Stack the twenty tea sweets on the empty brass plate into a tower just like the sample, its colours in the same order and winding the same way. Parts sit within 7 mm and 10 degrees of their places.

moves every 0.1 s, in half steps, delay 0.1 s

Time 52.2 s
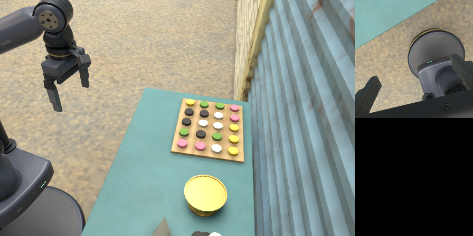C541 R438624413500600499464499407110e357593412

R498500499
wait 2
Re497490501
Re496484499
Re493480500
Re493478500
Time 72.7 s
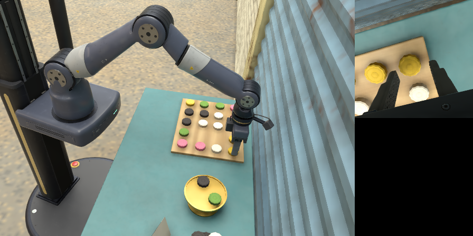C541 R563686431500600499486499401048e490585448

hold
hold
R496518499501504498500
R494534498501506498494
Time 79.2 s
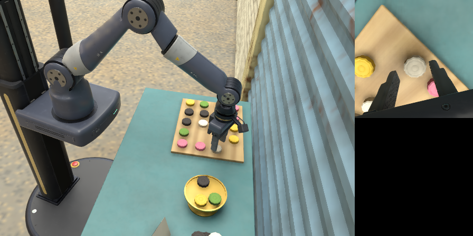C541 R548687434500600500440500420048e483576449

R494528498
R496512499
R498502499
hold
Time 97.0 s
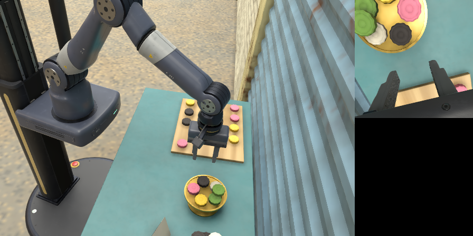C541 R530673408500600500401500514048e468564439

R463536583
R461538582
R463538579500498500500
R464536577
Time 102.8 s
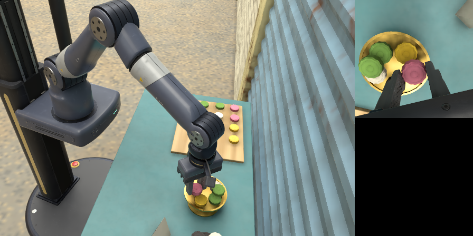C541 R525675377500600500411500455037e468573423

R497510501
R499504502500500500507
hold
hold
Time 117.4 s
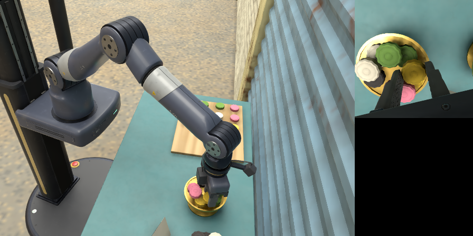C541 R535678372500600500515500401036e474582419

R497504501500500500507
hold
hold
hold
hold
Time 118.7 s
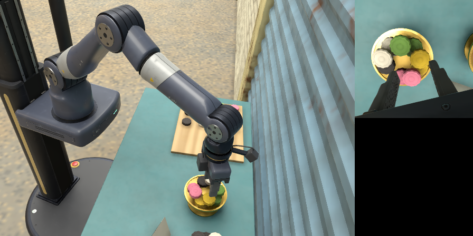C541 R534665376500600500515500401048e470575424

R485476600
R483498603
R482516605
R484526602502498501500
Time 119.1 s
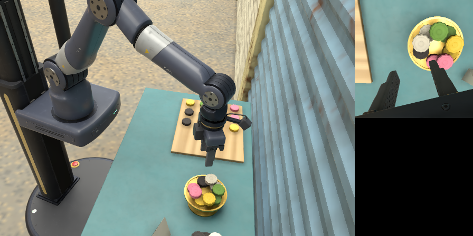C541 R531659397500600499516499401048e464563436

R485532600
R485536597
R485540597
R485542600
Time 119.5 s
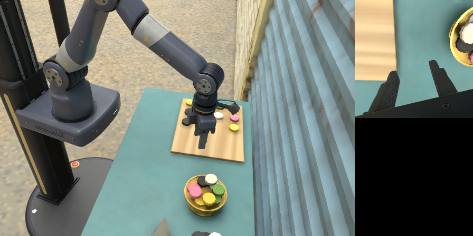C541 R528666419500600500517500401048e463559445

R486542596500498500500
R485544593
R484544595
R485544597
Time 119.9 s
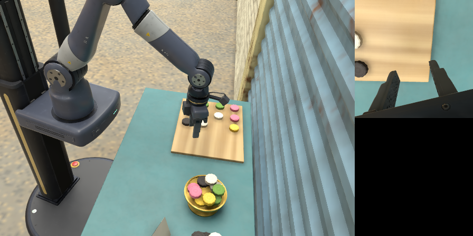C541 R525675440500600499518499402048e465558454

R486540596
R486532588501498498500
R486522572
R491514554
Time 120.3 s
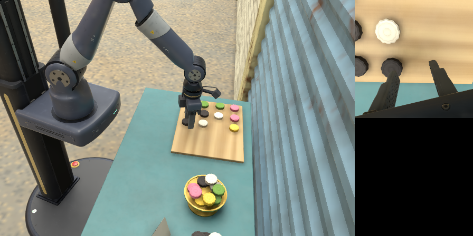C541 R522684461500600499519499402048e468560463

R496506528502500501500
R497500508
hold
hold
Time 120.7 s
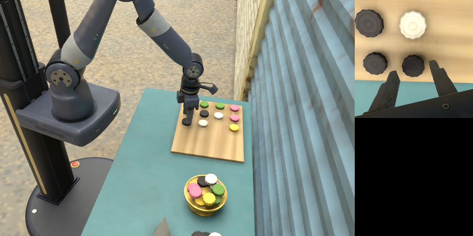C541 R521686469500600500519500402048e469560467

hold
hold
R498500496
hold
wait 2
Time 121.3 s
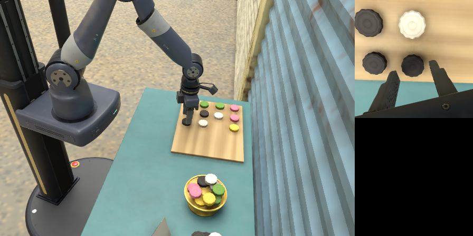C541 R521687469500600500519500402048e469561467

R500516500
R500532500500500500494
R500526500
R500510500
R498502499
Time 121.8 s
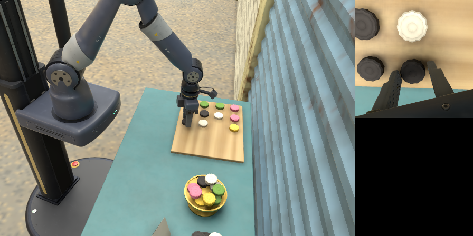C541 R522691469500600500519500402042e472563467

hold
R498500499500500500492
hold
R498496496
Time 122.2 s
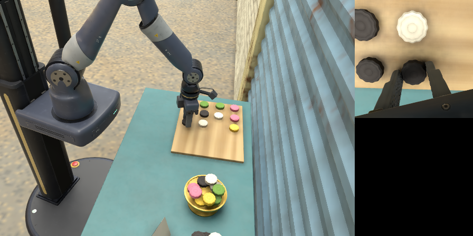C541 R522692469500600500519500402037e473563467

R499482487
R500468471501498498497
R502460449501490498500
R504460428500484500500
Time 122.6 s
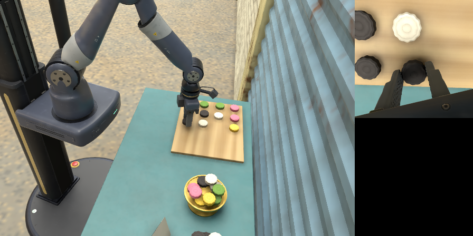C541 R522687464500600500521500402036e469561463

R503464414500482500500
R503468407500480500500
R504470405500480500500
R507474402498480499500
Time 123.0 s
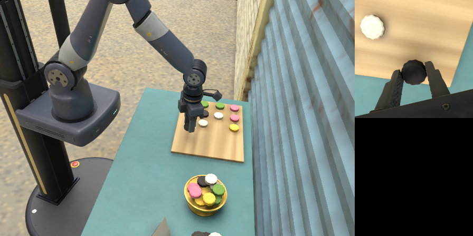C541 R523681448500600501533501406036e466559457

R507478402498480499500
R505480403500480500500
R505480403500480500500
R505484403497480501500
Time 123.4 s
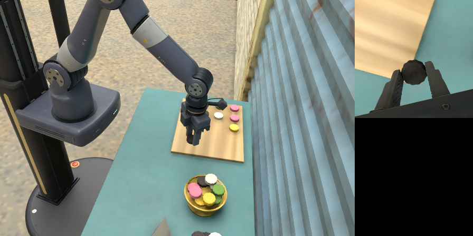C541 R525675424500600501549501413036e464560445

R505486401497480501500
R505488401498480499500
R504492405498482499500
R504496412500482500500
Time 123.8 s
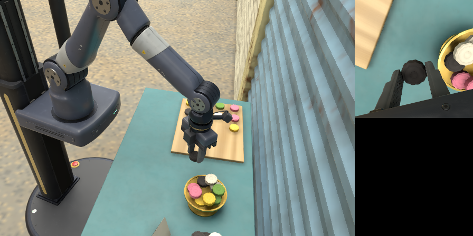C541 R526673404500600500560500420036e465563437

R505500427500482500500
R503502447498486499500
R500500471498492499500
hold
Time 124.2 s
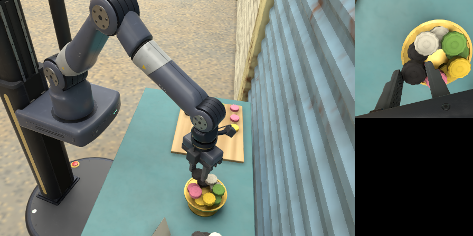C541 R527673388500600500570500428036e467569429

hold
hold
hold
hold
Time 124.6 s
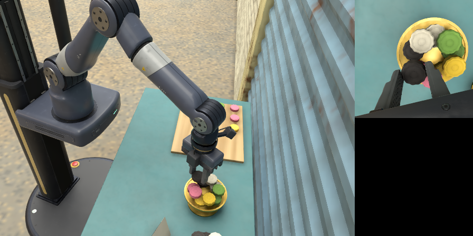C541 R527673387500600500571500429036e467569428

hold
R499498502
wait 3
R499512502
R499526502
R499526502
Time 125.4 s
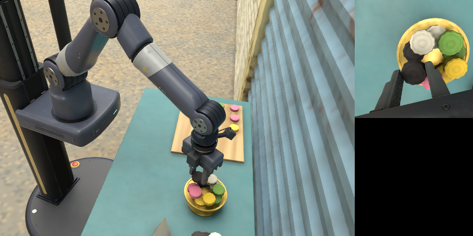C541 R527675388500600500571500429036e468569428

R499518502
R499510502
R497504501500500500507
hold
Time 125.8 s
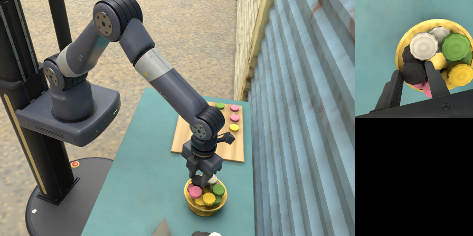C541 R527678388500600500571500429042e469571427

hold
hold
R499496502500500500505
R499476502
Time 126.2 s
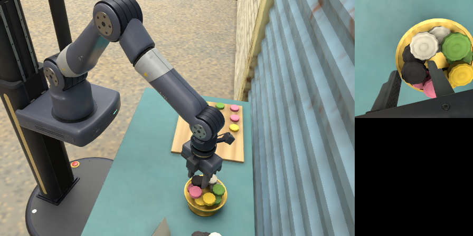C541 R527678388500600500571500429048e469571427

R501454506500502500500
R509436520500510500500
R520432539500520500500
R531448563500524500500
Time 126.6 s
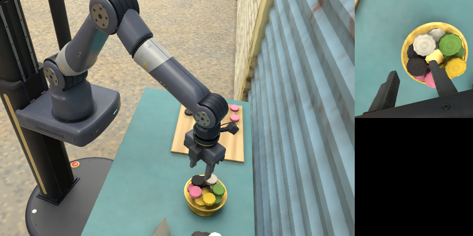C541 R530666392500600500565500424048e466566432

R539470580500524500500
R545494589500526500500
R547512590500526500500
R546524587501524498500
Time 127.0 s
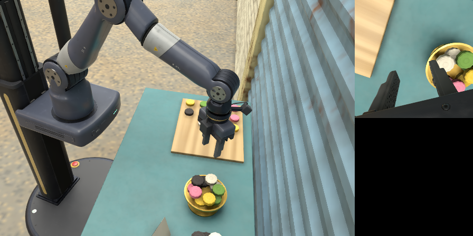C541 R538663408500600499551500414048e468565439

R544530583501524498500
R544534583500524500500
R544538583500524500500
R543540585501526498500
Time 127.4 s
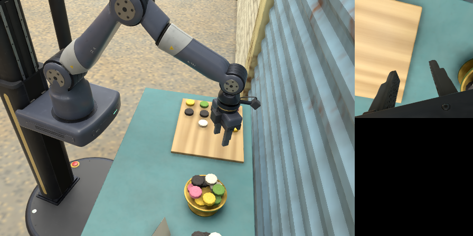C541 R549670427500600499534499406048e476569446

R542538582501526498500
R541538579502524501500
R541538579502524501500
R541536579501524498500
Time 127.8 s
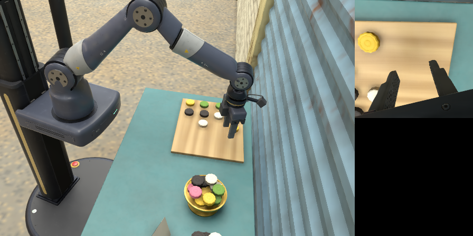C541 R558680446499600500515500401048e485576454

R539532576499524497500
R532524564501520498500
R523512546501516498500
R511504524500510500500
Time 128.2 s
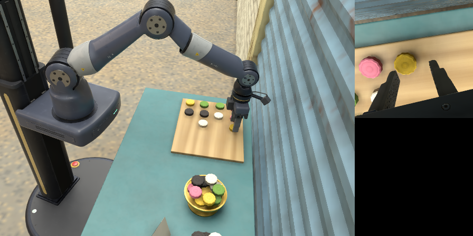C541 R567686462500600500497500400048e492586463

hold
R498498499
R498498499501500498500
hold
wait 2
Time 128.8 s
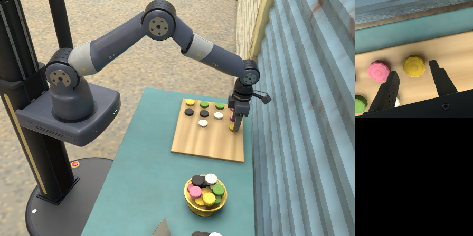C541 R568687463500600500495500400048e493586464

hold
R497496498
R496496495
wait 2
R497498501
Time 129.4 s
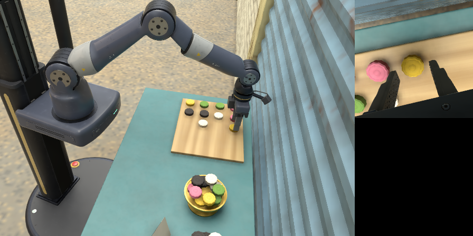C541 R567687463500600500495500400048e493586463

hold
R497508501
R499526502
R499530502500502500494
R500518500
R498506499
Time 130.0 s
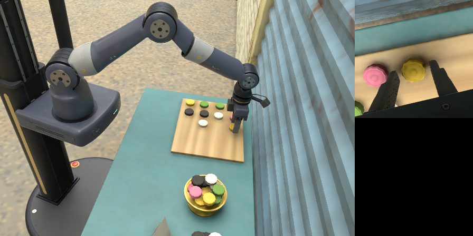C541 R567691463500600500495500400046e494589464

hold
hold
R498498499500500500492
hold
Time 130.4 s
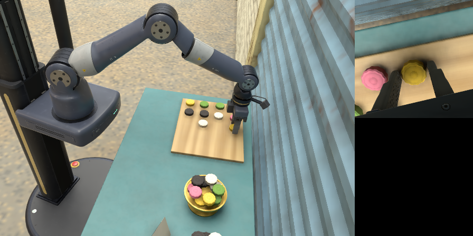C541 R568692463500600500494500400042e494589464

R497494498
R493482488
R490466472500498500497
R482458450500488500497
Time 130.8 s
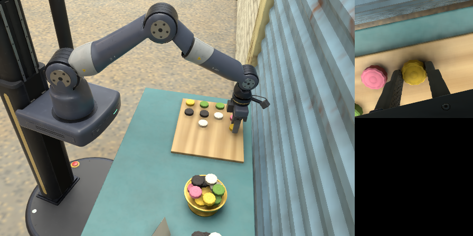C541 R567690461500600500495500400037e493587462

R475460432500478500500
R471460417501474498500
R470464411500474500500
R469468408500474500500
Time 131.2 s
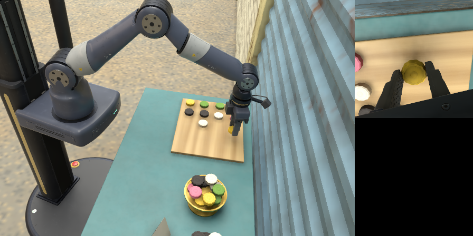C541 R562681446500600500511500401037e487580454

R470470407500474500500
R468472406500474500500
R467476407500472500500
R467476407498472499500
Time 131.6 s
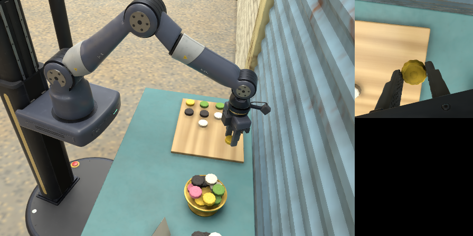C541 R557676428500600500528500404037e483577446

R469478408498474499500
R468480406500474500500
R469482404500474500500
R467484404499474502500
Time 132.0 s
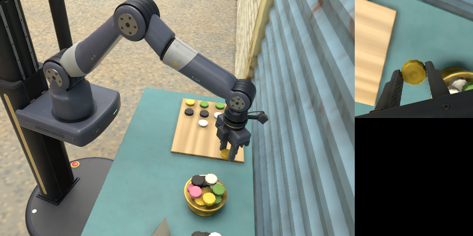C541 R550671407500600501547500412037e479575437

R467488407497474501500
R471492409498474499500
R472494415500474500500
R476498430500476500500
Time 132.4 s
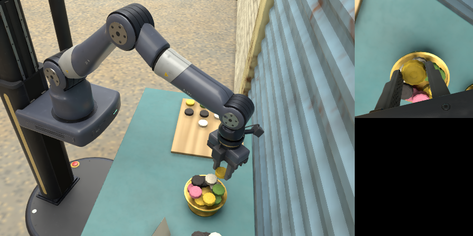C541 R544669386500600500564500423037e476578427

R483500449498482499500
R489500474498490499500
hold
hold
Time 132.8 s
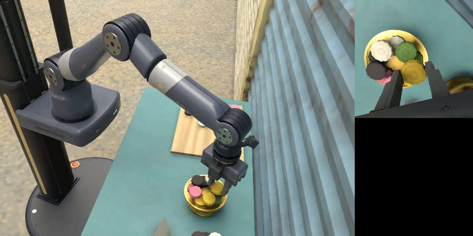C541 R540669375500600500574500433037e475581421

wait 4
R499498502
hold
R499498502
hold
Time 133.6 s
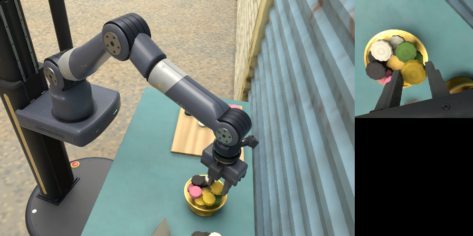C541 R540669375500600500574500433037e475581422

hold
R499514502
R499526502
R499526502
R497518501
R497510501
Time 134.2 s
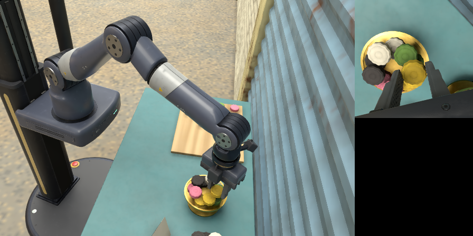C541 R540674375500600500574500433037e476582421

R498504499500500500507
hold
hold
hold
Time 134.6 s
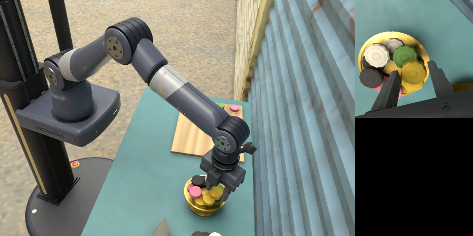C541 R540675375500600500574500433044e476583421

R499494502500500500504
R498476503
R498452511
R496434531500508500500
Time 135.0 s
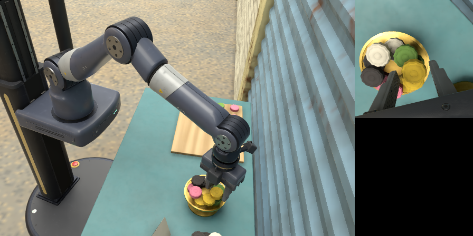C541 R540672375500600500574500433048e475580422

R497432553500516500500
R495452580500518500500
R495480599502516501500
R497502608502518501500
